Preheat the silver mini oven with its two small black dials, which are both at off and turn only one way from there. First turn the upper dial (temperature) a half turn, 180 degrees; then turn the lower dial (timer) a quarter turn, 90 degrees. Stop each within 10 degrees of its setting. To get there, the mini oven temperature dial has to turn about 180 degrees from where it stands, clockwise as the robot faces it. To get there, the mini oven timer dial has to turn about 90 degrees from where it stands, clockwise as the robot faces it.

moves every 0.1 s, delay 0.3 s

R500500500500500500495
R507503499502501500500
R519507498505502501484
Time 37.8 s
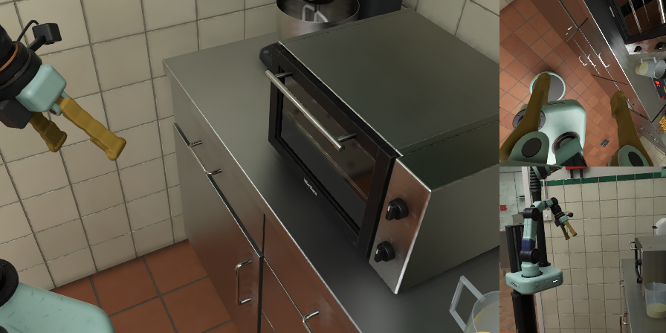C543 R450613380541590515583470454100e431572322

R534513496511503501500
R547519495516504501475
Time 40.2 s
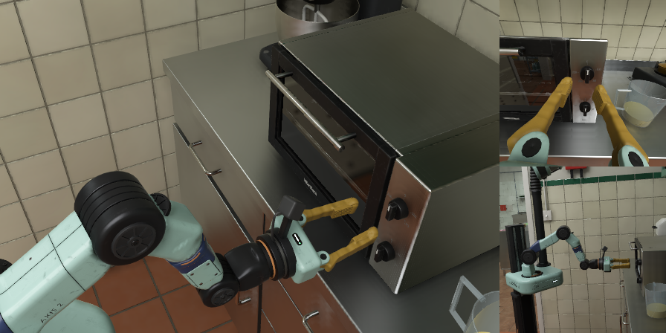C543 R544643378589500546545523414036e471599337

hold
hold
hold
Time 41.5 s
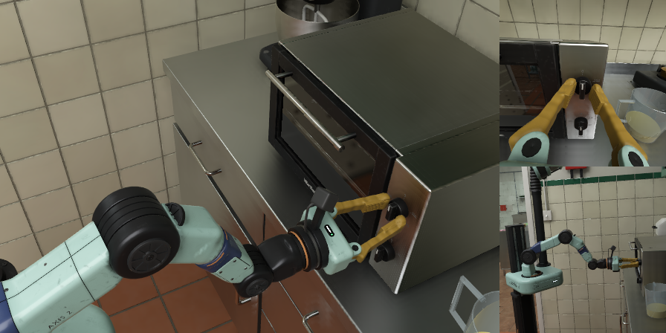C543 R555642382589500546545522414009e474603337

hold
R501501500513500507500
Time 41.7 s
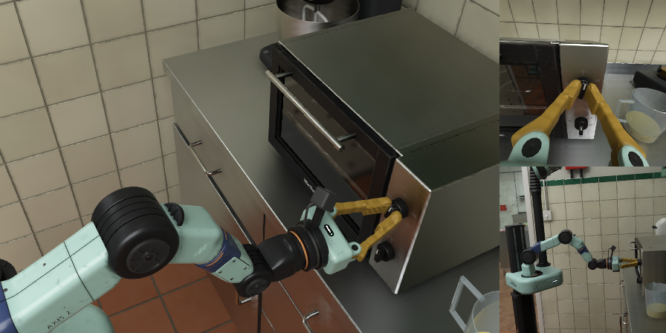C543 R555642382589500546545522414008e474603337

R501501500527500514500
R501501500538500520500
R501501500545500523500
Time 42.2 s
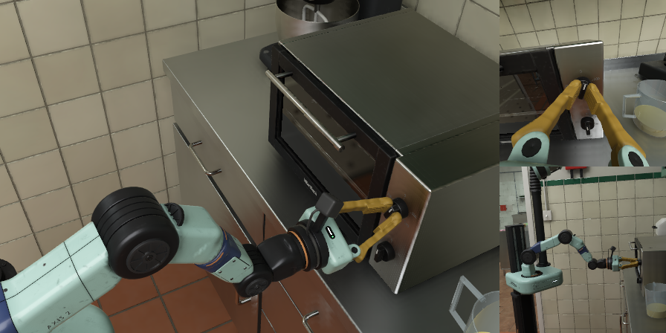C543 R555642382589500546540550423008e474603337

R501500500549500525500
R501500500549500525500
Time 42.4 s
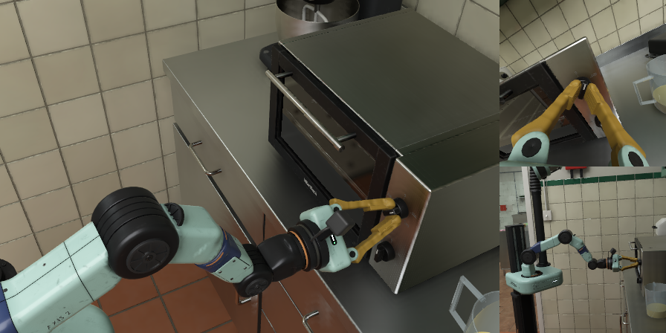C543 R555642381589500546529579445008e474603337

R501500500549500525500
R501500500550500525500
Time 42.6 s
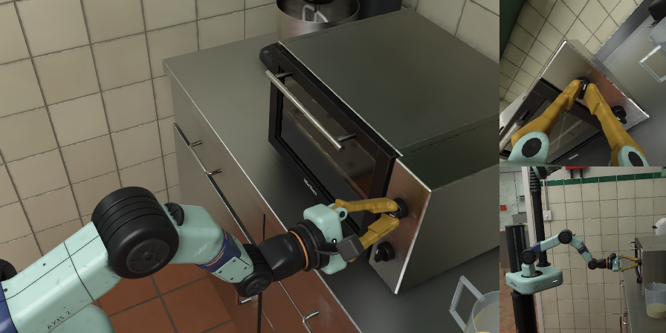C543 R555642381589500546512597477008e474603337

R501500500549501525500
R501500500549501525500
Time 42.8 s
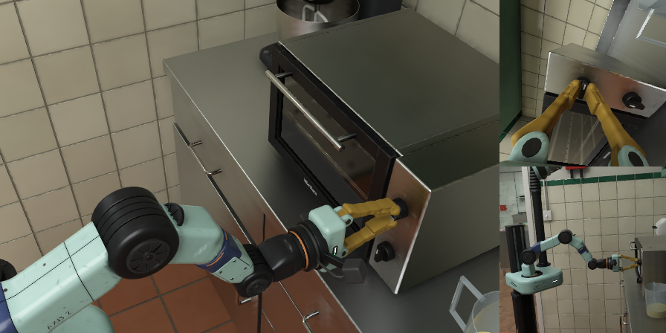C543 R555642381589500546493599513008e474603337

R501500500549501525500
R501500500548500524500
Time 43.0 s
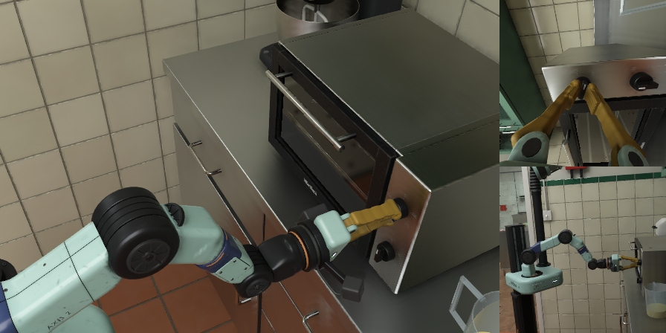C543 R555642382588500547476585547008e474603337

R501500500540500520500
R501500500530500515500
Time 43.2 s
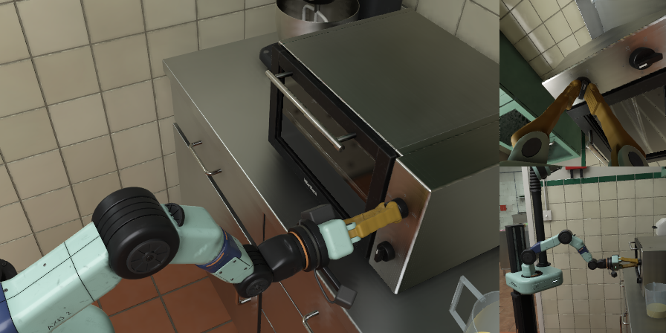C543 R555642382589500546462558572008e474603337

R501500500517500509500
hold
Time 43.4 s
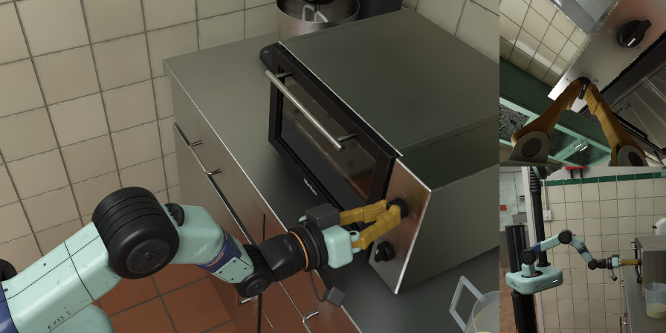C543 R555642382589500546455523586008e474603337

hold
hold
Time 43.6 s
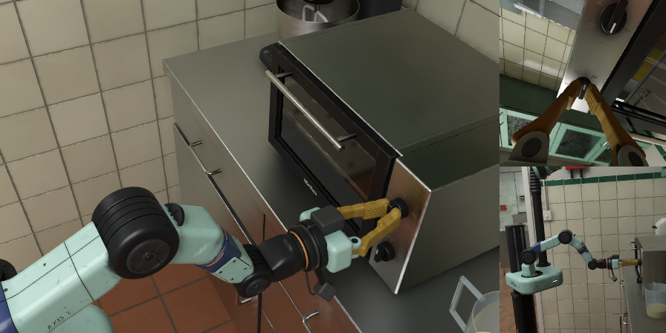C543 R555642382589500546454503589008e474603337

R501500500500500500528
hold
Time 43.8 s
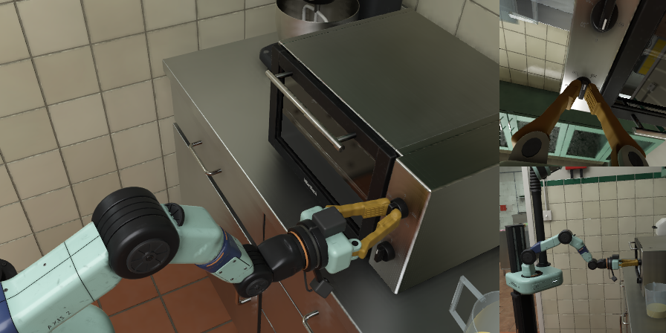C543 R555642382589500546454500589008e474603337

hold
hold
R501500500
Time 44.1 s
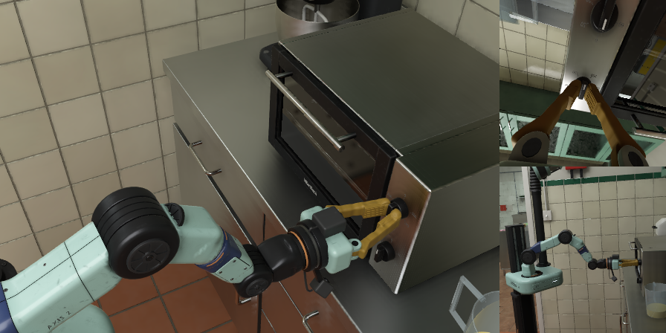C543 R555642382589500546454500589009e474603337

hold
R497500498498500499500
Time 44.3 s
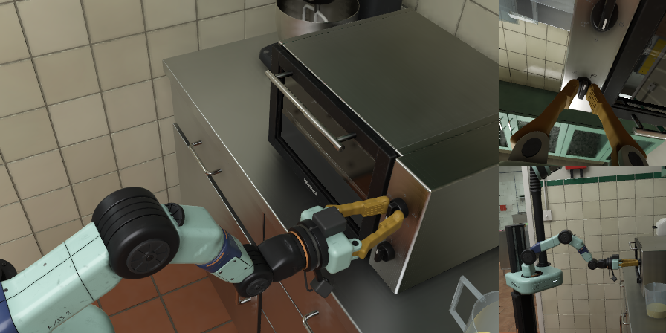C543 R555642381589500546454500589036e475603337

R492502496496500498500
R490504495488500494500
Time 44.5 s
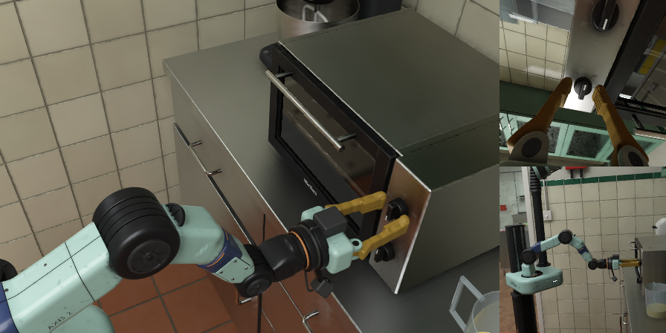C543 R555642382589500546454500589036e475603337

R490507495476500488500
R491509495466500482500
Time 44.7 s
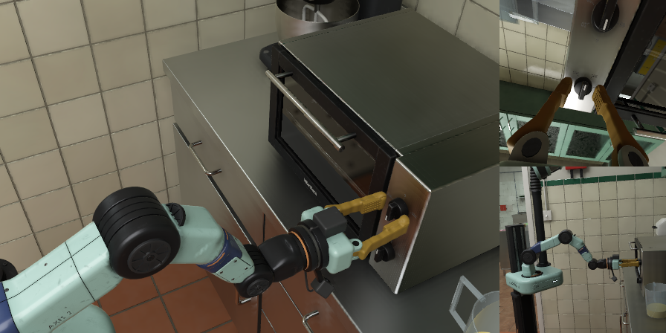C543 R554642381589500546454502589036e474602337

R492512496459500479500
R494514497455500477500
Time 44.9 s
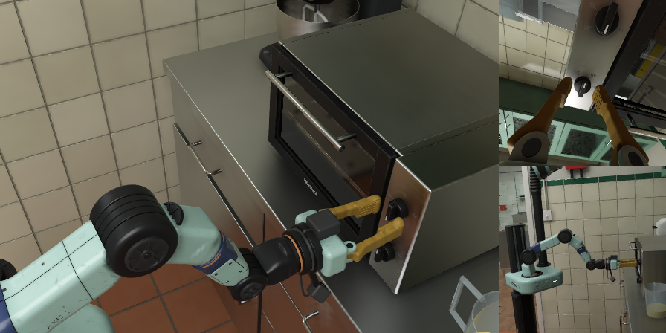C543 R552643380589500546454515588036e474602337

R496515497453500476500
R497516498453500476500
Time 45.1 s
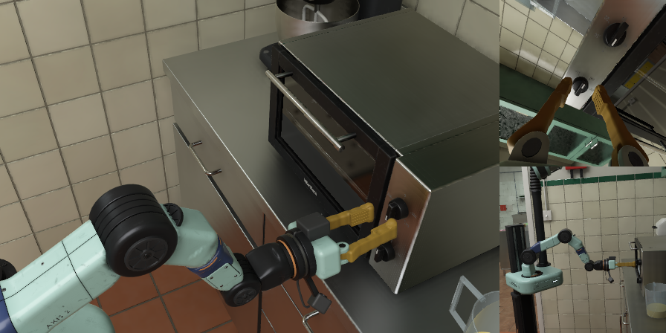C543 R550645379589500546458544580036e474603337

R498516499454500477500
R499517499454500477500
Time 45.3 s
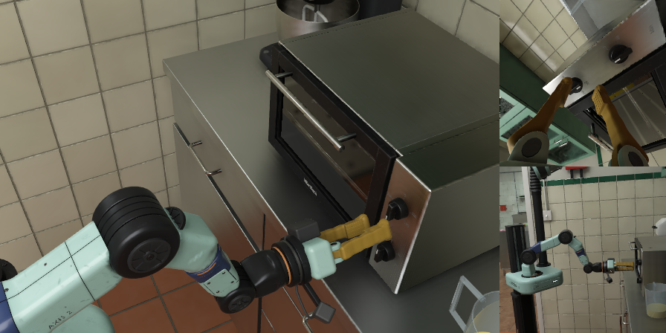C543 R549648378589500546469574560036e475605337

R500517500454500477500
R501517501453500477500
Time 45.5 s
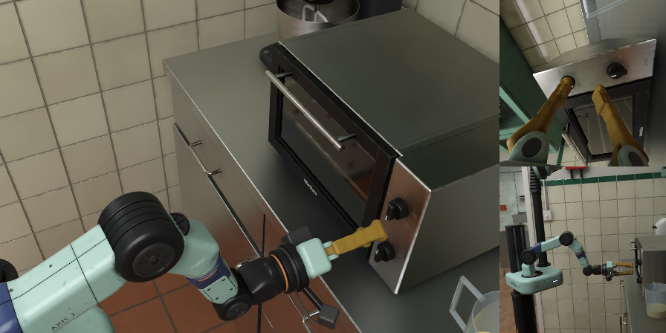C543 R548652378589500546484594530036e476608338

R503516501453500476500
R504515502454500476500
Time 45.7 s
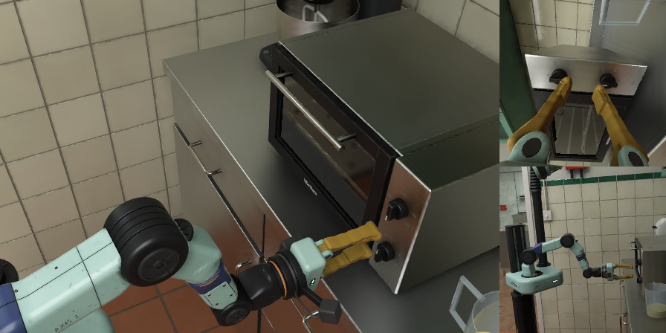C543 R548656378589500546501600498036e477611339

R506514502454500477500
R507513503456500479500
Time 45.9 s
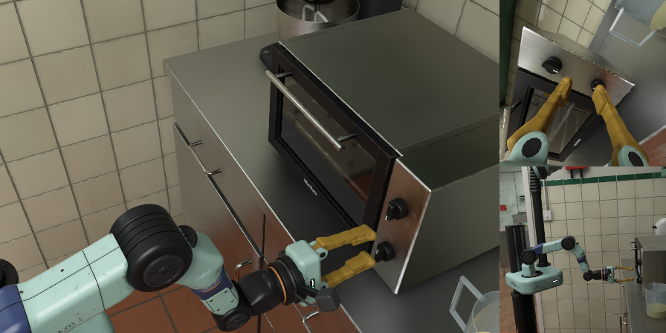C543 R549659378589500546518592464036e477614339

R508510504460500481500
R508507504471500486500
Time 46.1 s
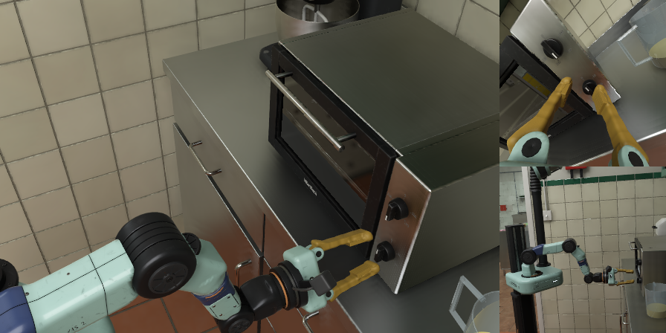C543 R550662379589499546533570437036e478618339

R508504504486500493500
R506502503497500498464
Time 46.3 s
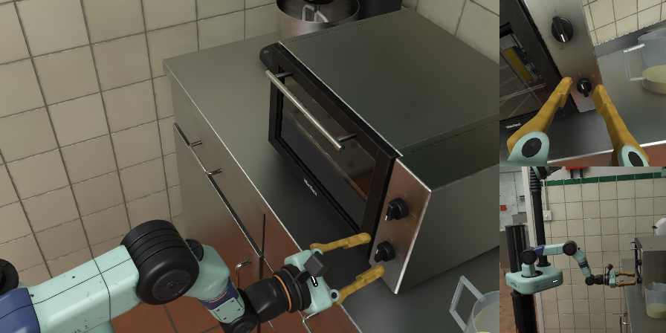C543 R552665380589500546543534417036e478621340

R504501502
R502500501
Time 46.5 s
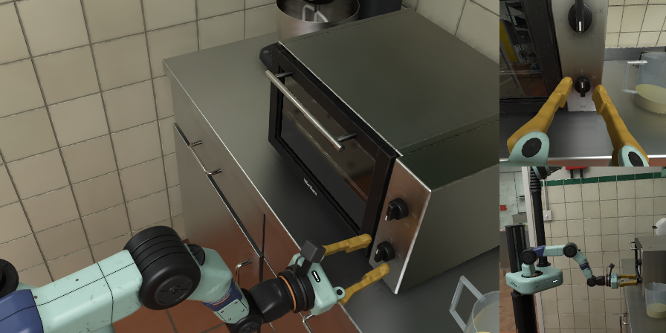C543 R553666381589500546545522413036e479623340

R501500500
hold
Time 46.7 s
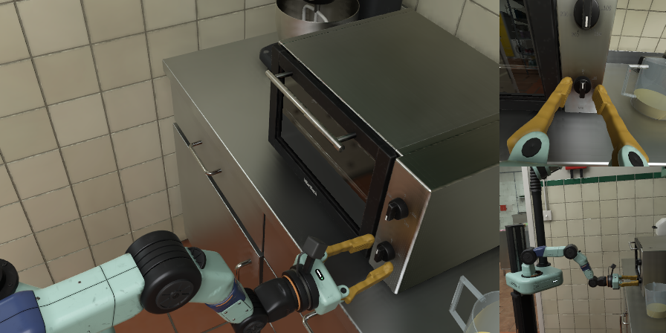C543 R555666381589500546545521413036e479624340

hold
hold
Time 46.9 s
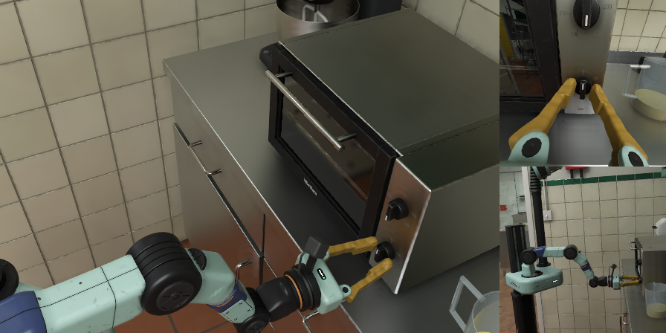C543 R555666382589499546545521413009e479624340

hold
R501501500510500506500
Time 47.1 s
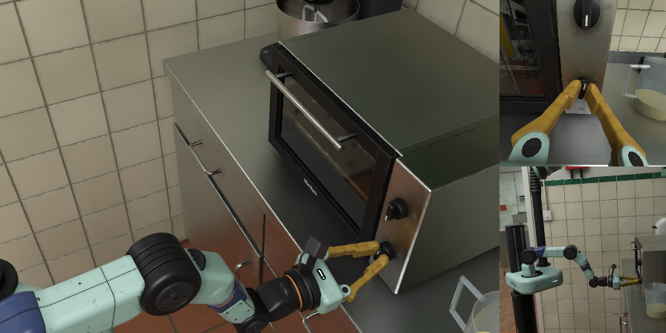C543 R555666382589500546545521413008e479624340

R501501500521500511500
R501501500531500516500
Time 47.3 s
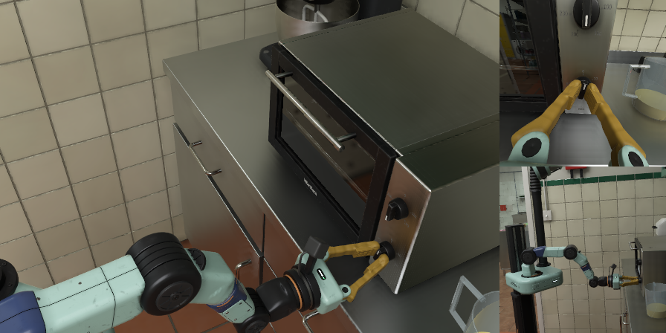C543 R555666382589500546545521413008e479624340

R501500500537500519500
R501500500539500520500
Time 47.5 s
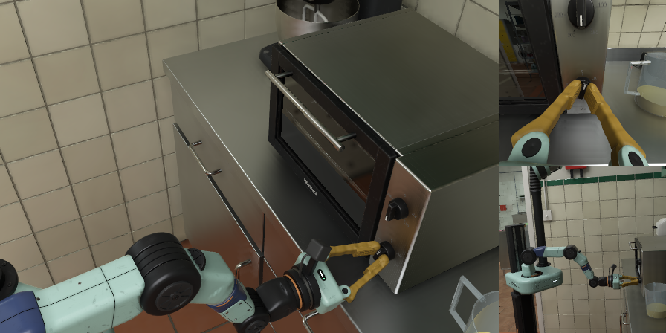C543 R555666382589500546543537418008e479624340

R501500500539500520500
R501500500539500520500
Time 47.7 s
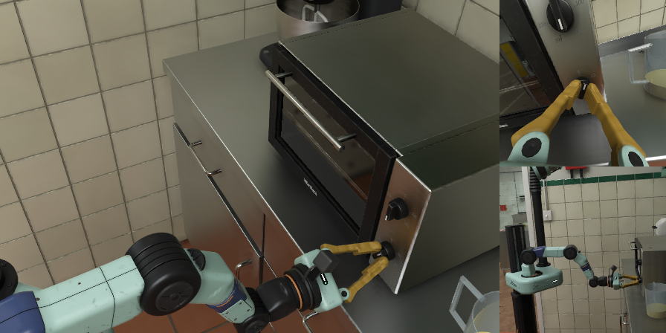C543 R555666382589500546536563431008e479624340

R501500500538500519500
R501500500533500516500
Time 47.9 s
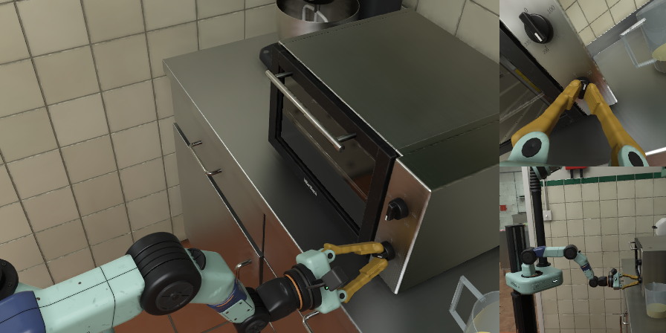C543 R555666382589500546525585453008e479624340

R501500500525500512500
R501500500514500507500
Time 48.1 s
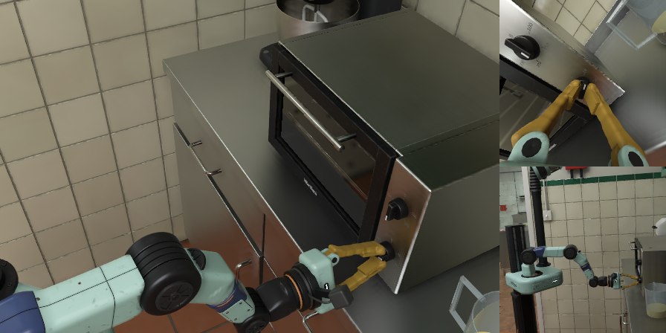C543 R555666382589500546511597478008e479624339

hold
hold
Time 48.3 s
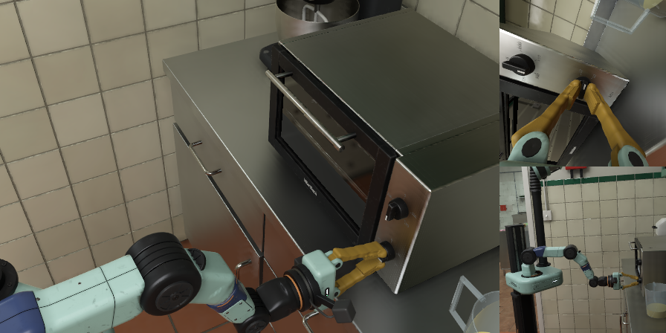C543 R555666382589500546502600497008e479624339

hold
R501500500500500500528
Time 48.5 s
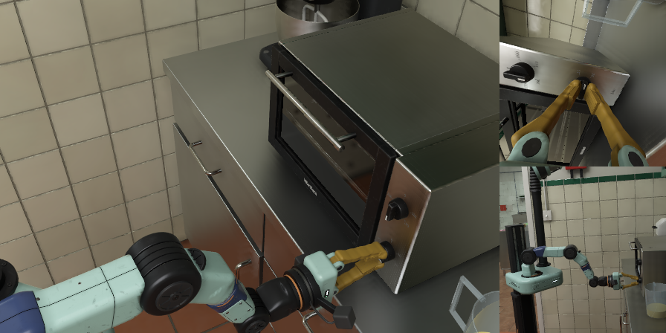C543 R555667382589500546499600501008e479624339

hold
hold
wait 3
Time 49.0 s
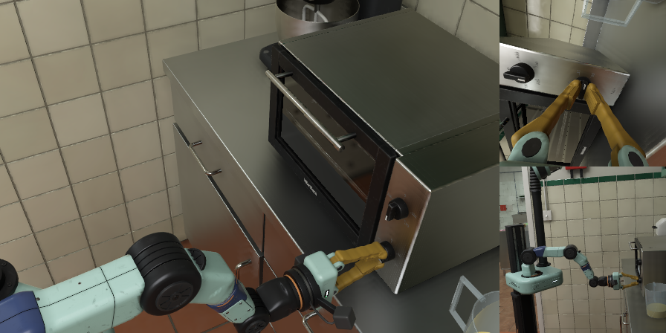C543 R555667382589500546499600502008e479624339

R495500497
R487499493
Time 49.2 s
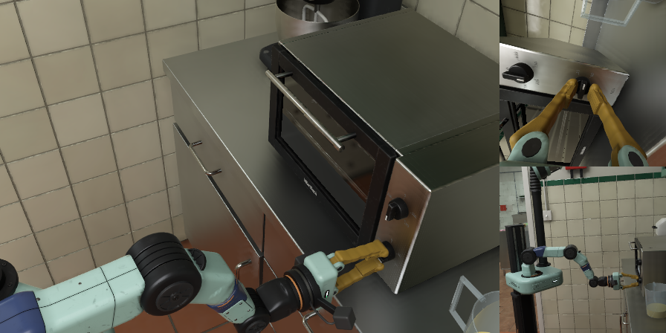C543 R555666382589500546499600502036e479624339

R477497489
R468494484
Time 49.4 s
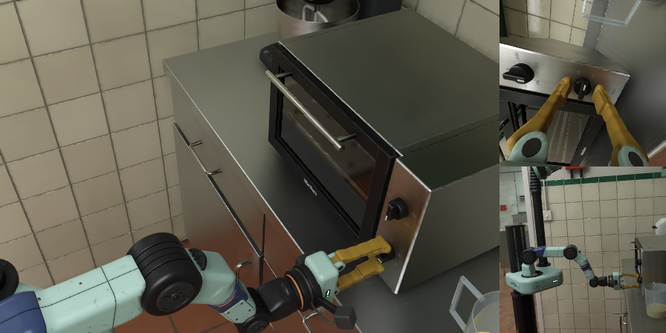C543 R555667381589500546499600501036e479624339

R465490482
R467487483
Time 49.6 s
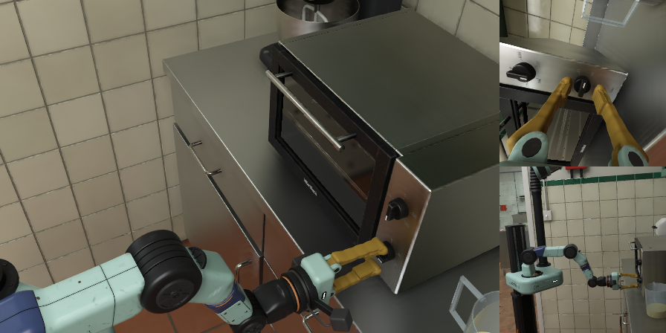C543 R552666380589500546499600501036e478620339

R474488487
R483491491
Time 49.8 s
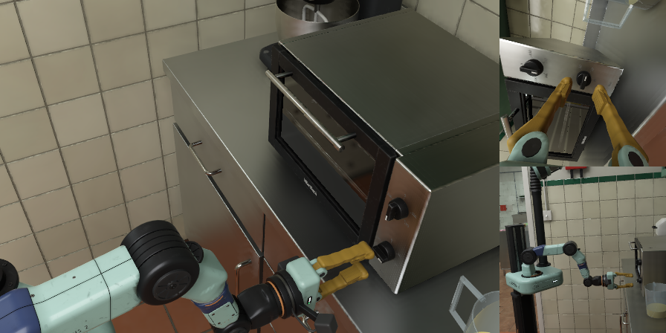C543 R544665376589501546499600501036e477615339

R491495495
hold
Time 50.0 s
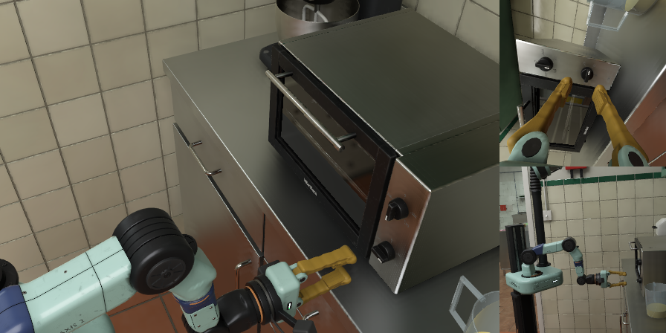C543 R538662372589501546498600501036e476611339

hold
hold
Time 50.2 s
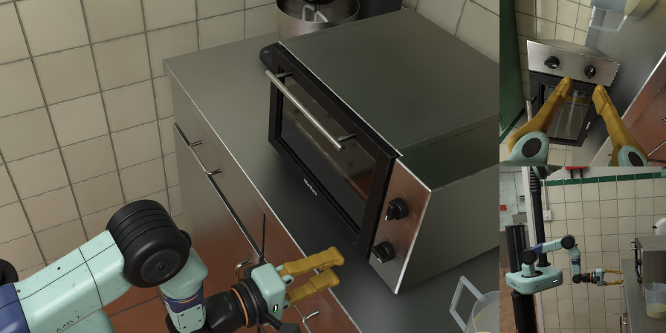C543 R535661371589501546499600501036e476610339

hold
hold
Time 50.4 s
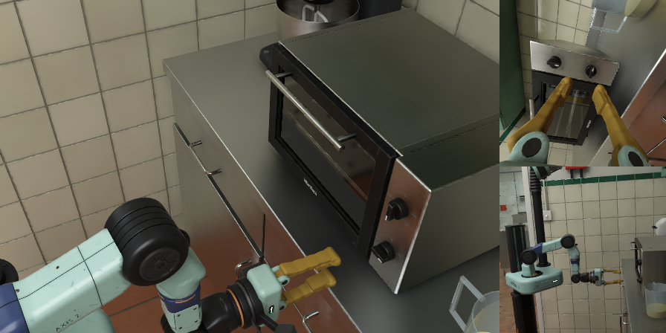C543 R534660371589500546499600501036e476610339

hold
hold
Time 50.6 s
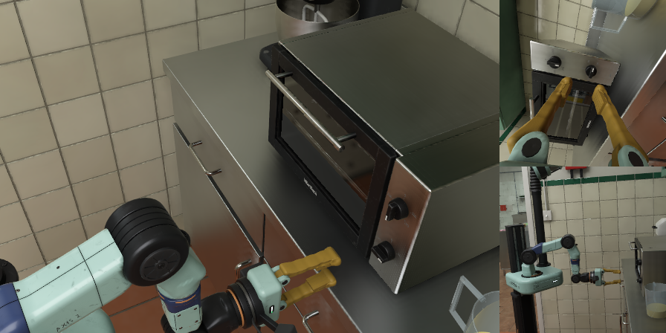C543 R534660371589500546499600501036e476610339

hold
hold
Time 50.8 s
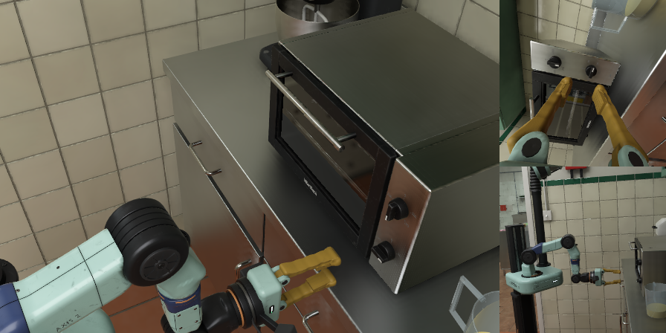C543 R534660371589500546499600501036e476610339

hold
hold
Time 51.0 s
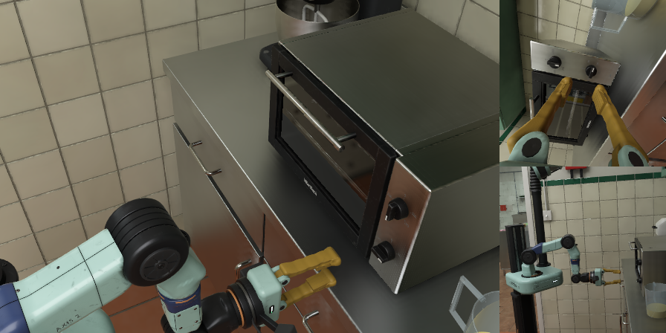C543 R534660371589500546499600501036e476610339

done
